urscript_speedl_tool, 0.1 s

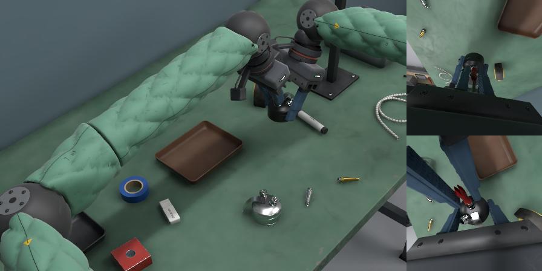R 128 762 957, -36 90 -24, -56 0 83, 59. L 110 715 939, 29 91 29, -69 -1 72, 20. Camera 863, -4 66 75, 100 6 0

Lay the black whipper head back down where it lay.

speedl(in_tool([0.000, 0.000, 0.000, 0.00, 0.00, 0.00]), a=5) # right
rq_move(132) # right
speedl(in_tool([-0.002, -0.001, -0.004, 0.01, 0.01, 1.95]), a=5) # left
rq_move(208) # left
